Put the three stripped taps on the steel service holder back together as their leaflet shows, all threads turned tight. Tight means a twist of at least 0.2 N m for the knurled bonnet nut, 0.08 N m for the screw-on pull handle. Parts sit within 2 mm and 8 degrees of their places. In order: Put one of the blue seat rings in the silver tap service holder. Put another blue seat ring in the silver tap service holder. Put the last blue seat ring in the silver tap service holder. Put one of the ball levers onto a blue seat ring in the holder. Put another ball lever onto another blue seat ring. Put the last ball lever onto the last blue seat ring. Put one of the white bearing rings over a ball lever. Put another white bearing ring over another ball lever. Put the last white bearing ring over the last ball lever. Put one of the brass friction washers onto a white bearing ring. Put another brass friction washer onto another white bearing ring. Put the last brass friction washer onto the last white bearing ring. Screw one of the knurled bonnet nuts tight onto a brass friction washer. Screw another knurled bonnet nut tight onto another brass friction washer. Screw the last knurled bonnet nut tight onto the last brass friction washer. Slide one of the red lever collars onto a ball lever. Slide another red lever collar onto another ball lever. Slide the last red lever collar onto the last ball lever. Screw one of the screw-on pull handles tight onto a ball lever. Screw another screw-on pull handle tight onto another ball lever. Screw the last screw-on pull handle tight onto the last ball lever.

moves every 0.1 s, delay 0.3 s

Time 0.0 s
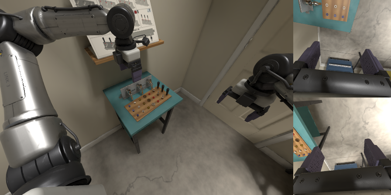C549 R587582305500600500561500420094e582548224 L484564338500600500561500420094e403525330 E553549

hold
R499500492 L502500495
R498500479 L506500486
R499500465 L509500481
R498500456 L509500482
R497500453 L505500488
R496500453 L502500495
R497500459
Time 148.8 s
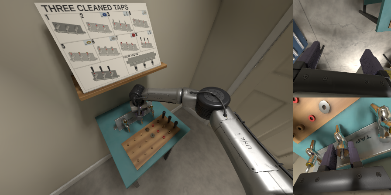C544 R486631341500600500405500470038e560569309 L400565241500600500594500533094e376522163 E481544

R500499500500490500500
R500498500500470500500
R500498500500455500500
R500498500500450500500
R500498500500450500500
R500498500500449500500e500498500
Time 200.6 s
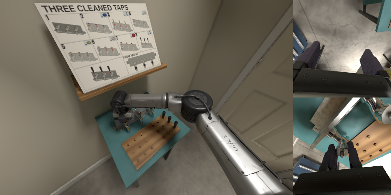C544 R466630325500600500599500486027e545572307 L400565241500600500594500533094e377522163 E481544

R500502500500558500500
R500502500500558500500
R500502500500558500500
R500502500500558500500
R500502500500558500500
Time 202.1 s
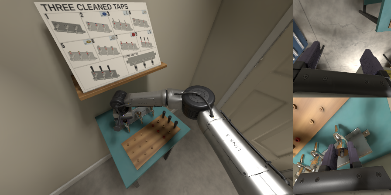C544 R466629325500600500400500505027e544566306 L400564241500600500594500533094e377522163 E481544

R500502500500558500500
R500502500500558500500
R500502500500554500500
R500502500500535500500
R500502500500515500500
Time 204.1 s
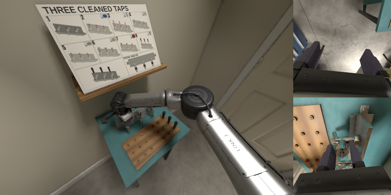C544 R467631331500600500415500553034e544566311 L400565247500600500595500532094e376522169 E481544

R500499501500442500500
R500500500500441500500
R500500500500441500500
R500500500500441500500
R500500500500441500500
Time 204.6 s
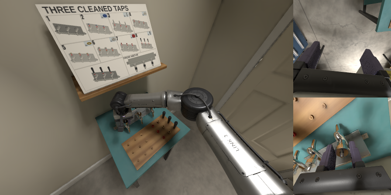C544 R467630331500600500411500454034e545569311 L400565247500600500595500532094e376522169 E481544

R500500500500442500500
R500500500500442500500
R500500500500441500500
R500500500500441500500
R500500500500441500500e500500500
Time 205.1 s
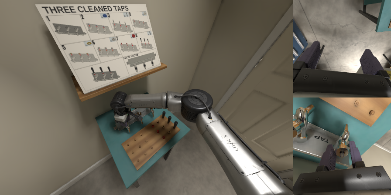C544 R467630331500600500485500401034e546570311 L400565247500600500595500532094e376522169 E481544

R500500500500441500500
R500500500500441500500
R500500500500442500500
R500500500500441499500
R500500500500441499500
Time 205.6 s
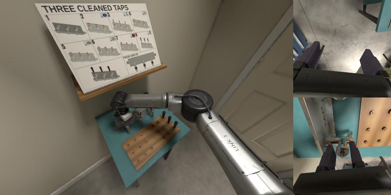C544 R466630325499600500585500447034e545571307 L400565241500600500594500533094e376522163 E481544

R500500500500441500500
R500500500500441500500
R500500500500441500500
R500500500500441500500
R500500500500445500500
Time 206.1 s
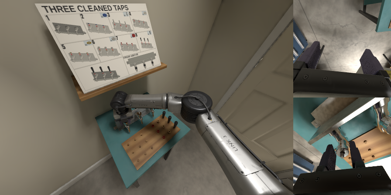C544 R467630331500600500589500546034e546573311 L400565247500600500595500532094e376521169 E481544

R500500500500465499500
R500500500500486499500
hold
hold
R500500500500501500466
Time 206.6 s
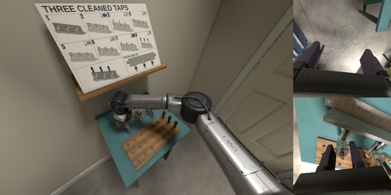C544 R467630331501600500535500594034e546573311 L400565247500600500595500532094e376522169 E481544

hold
hold
hold
hold
hold
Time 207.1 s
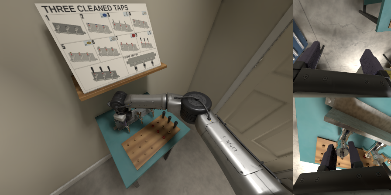C544 R467630331501600500536500593028e546573311 L400565247500600500595500532094e376522169 E481544

R500500500500503500500
R500500500500523500500e500496500
R500500500500544500500
R500500500500556500500
R500500500501559500500
R500500500501559500500
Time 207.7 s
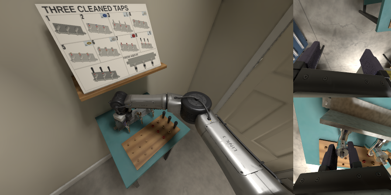C544 R467630331501600500562500578027e546573311 L400565247500600500595500532094e376521169 E481544

R500500500500559500500
R500500500500558500500
R500500500501559500500e500495500 Le501500500
R500500500501559500500
R499500500500559500500
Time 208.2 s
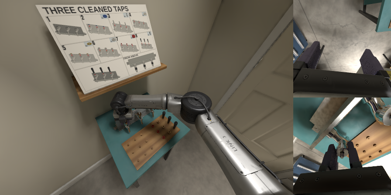C544 R467631331500600500600500496027e546573311 L400566247500600500595500532094e376522169 E481544

R499500500500559501500
R499500500501559501500
R499500500501559500500
R499500500501558500500e500493499
R499500500501559500500
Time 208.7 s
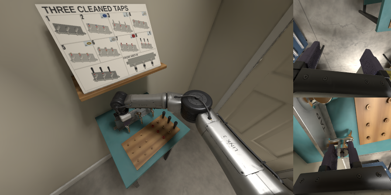C544 R467630331500600500537500407027e546571311 L400565247500600500595500532094e376521169 E481544

R499500500501559500500
R499500500501559500500
R499500500501558500500
R499500500501558500500
R499500500501559500500
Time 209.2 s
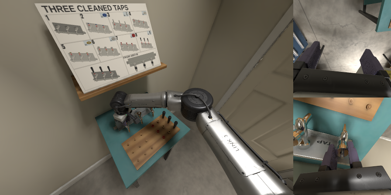C544 R466630325501600500439500421027e544569307 L400565241500600500594500533094e377522163 E481544

R499500500501559500500
R500500500500559500500
R500500500500559500500e499493499
R500500500500559500500
R500500500500559500500
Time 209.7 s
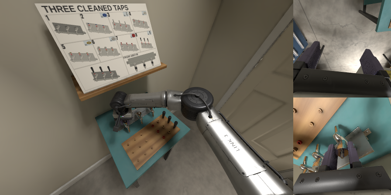C544 R467630331501600500401501513027e545567311 L400565247500600500595500532094e376521169 E481544

R500500500501559500500
R500500500501559500500
R500500500500555500500
R500500500500535500500
R500500500500514500500
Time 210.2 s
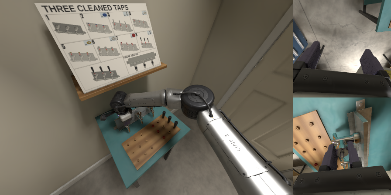C544 R466630325501600500461500592027e543565306 L400565241500600500594500533094e377522163 E481544

hold
hold
R500500500500500500510
R500500500500500500507
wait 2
R500500500500496500500
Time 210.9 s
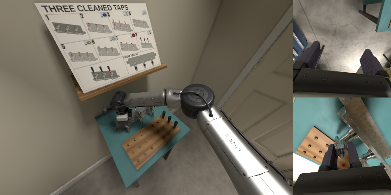C544 R466630325500600500492500600027e543564306 L400565241500600500594500533094e377522163 E481544

R500500500500477500500
R500500500500456500500
R500500500500444500500
R500500500500441500500
R500500500500441500500
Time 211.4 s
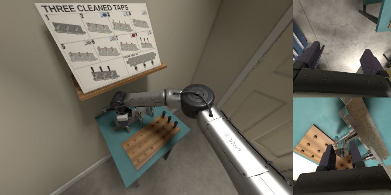C544 R466630325500600500471500596034e543565306 L400565241500600500594500533094e377522163 E481544

R500500500500441500500
R500500500500441500500
R500500500500441500500e501500500
R500500500500442500500
R500500500500442500500
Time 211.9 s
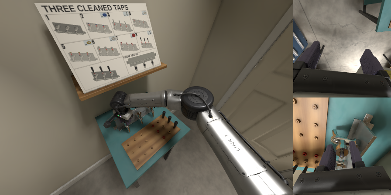C544 R466630325500600500403500523034e544568306 L400565241500600500594500533094e377522163 E481544

R500500500500442500500
R500500500500441500500
R500500500500441500500
R500500500500441499500
R501501500500441499500
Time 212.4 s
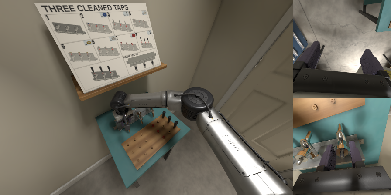C544 R466630325500600500430500428034e544569307 L400565241500600500594500533094e377522163 E481544

R500500500499441500500
R500500500499441500500
R500500500500441500500
R500500500500442500500
R500500500500442500500
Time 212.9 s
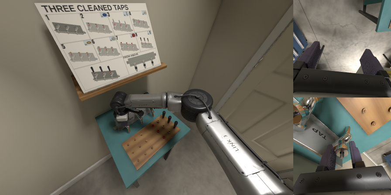C544 R466630325500600500528500404034e545571307 L400565241500600500594500533094e377522163 E481544

R500500500500441500500e500499500
R500500500500441500500
R500500500500441500500
R500500500500441499500
R500500500500441499500
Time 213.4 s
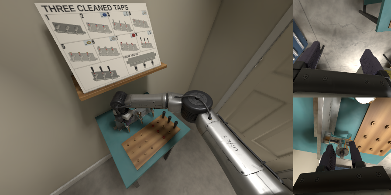C544 R466630325500600500597500475034e545572307 L400565241500600500594500533094e377522163 E481544

R499500500499442500500
R500500500499441500500
R500500500500445500500
R500500500500465500500
R500500500500486500500
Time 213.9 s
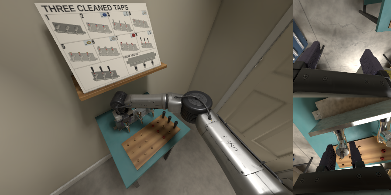C544 R466630325500600499570500571034e545573307 L400565241500600500594500533094e377522163 E481544

hold
hold
R500500500500500500466
hold
hold
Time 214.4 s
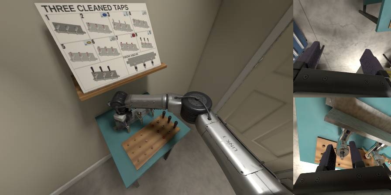C544 R466630325500600500534500594034e545574307 L400565241500600500594500533094e377522163 E481544

hold
hold
hold
R500500500500504500500
R500500500500523500500
R500500500500545500500
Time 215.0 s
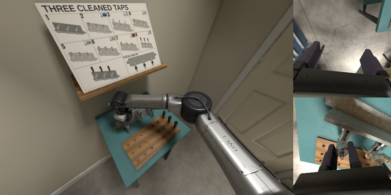C544 R466630325500600500534500594027e545574307 L400565241500600500594500533094e377522163 E481544

R500500500500556500500e498496500
R500500500500558500500
R500500500500559500500
R500500500500559500500
R500500500500559500500
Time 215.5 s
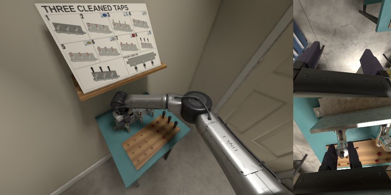C544 R466631325500600500588500548027e545573307 L400565241500600500594500533094e377522163 E481544

R500500500500559500500
R500500500500559500500e498496500
R499500500500559500500
R499500500500559500500
R499500500500558500500
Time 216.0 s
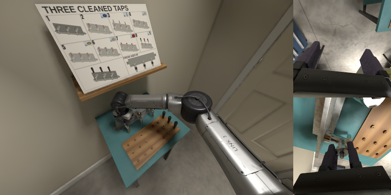C544 R467630331500600500585500447027e546572311 L400565247500600500595500532094e376521169 E481544

R499500500500558500500
R499500500500559500500
R499500500500559500500e500494499
R499500500500559500500
R499500500500559500500
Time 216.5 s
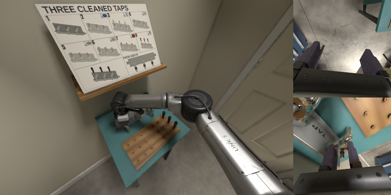C544 R467630331500600500508500400027e546571311 L400565247500600500595500532094e376521169 E481544

R499500500500559500500
R499500500500559500500
R499500500500559500500
R499500500500559500500
R500500500500559500500
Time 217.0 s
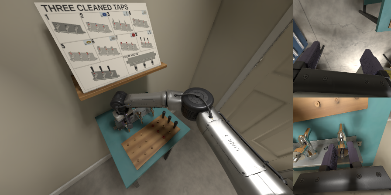C544 R466630325500600500412500452027e544568307 L400565241500600500594500533094e377522163 E481544

R500500500500559500500
R500500500500559500500
R500500500500559500500e498492499
R500500500500559500500
R500500500500558500500
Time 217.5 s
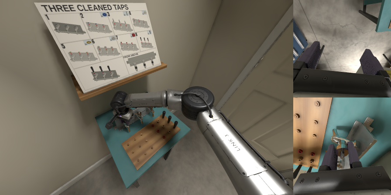C544 R466630325500600500414500552027e544567306 L400565241500600500594500533094e377522163 E481544

R500500500500554500500
R500500500500536500500
hold
hold
hold
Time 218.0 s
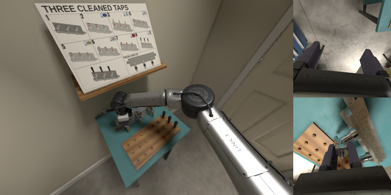C544 R466631325500600500489500599027e543564306 L400565241500600500594500533094e377522163 E481544

R500500500500500500510
R500500500500500500507
hold
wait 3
R500500500500488500500
R500500500500465499500
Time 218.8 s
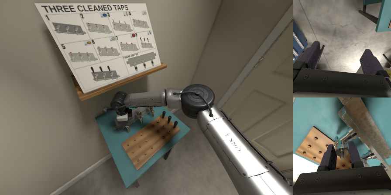C544 R466631325500600500492500600034e543564306 L400565241500600500594500533094e377522163 E481544

R500500500500448499500
R500500500500442500500
R500500500500442500500
R500500500500441500500
R500501500500441500500
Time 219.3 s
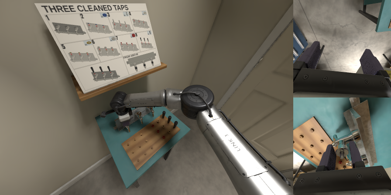C544 R466631325501600500443500582034e544566306 L400565241500600500594500533094e377522163 E481544

R500501500500441500500
R500500500500441500500
R500500500500441500500
R500500500500442500500
R500500500500442500500e500499500
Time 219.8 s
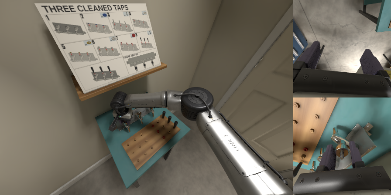C544 R466631325500600500400500492034e544569307 L400565241500600500594500533094e377522163 E481544

R500500500500441500500
R500500500500441500500
R500500500500441500500
R501500500500442500500
R500500500500441500500
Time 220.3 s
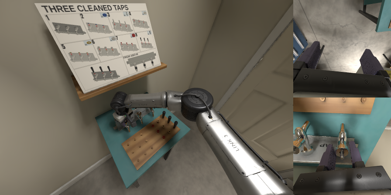C544 R466631325500600500457500410034e545570307 L400565241500600500594500533094e377522163 E481544

R500500500500441500500
R500500500500441500500
R500500500500442500500
R500500500500442499500
R500500500500441499500
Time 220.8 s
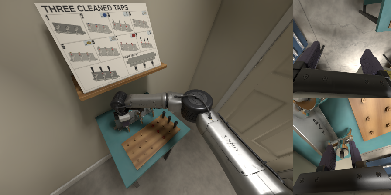C544 R466631325500600500556500417034e545572307 L400565241500600500594500533094e377522163 E481544

R500500500500441500500
R500500500500442500500
R500500500500441500500
R499500500500441500500
R500500500500441500500
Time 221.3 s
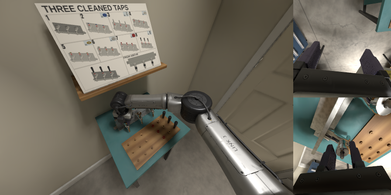C544 R466631325500600500600500506034e545573307 L400565241500600500594500533094e377522163 E481544

R500500500500441500500e499499501
R500500500500454500500
R500500500500476500500
R500500500
hold
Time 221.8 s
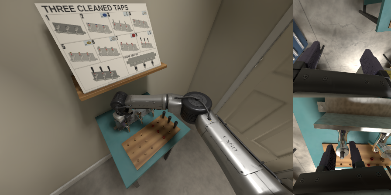C544 R466631325500600500545500589034e545573307 L400565241500600500594500533094e377522163 E481544

hold
R500500500500500500466
hold
R500500500
hold
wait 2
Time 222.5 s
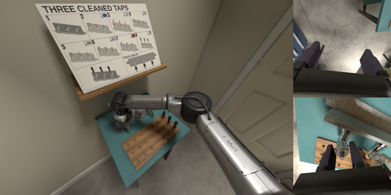C544 R467631331500600500535500594034e546573311 L400565247500600500595500532094e376521169 E481544

hold
hold
R500500500500513500500
R500500500500535500500
R500500500500552500500
R500500500500558500500
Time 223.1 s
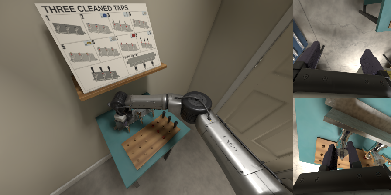C544 R467631331500600500536500593027e546573311 L400565247500600500595500532094e376521169 E481544

R499500500500559500500
R499500500500559500500e499496499
R499500500500559500500
R499500500500558500500
R499500500500559500500
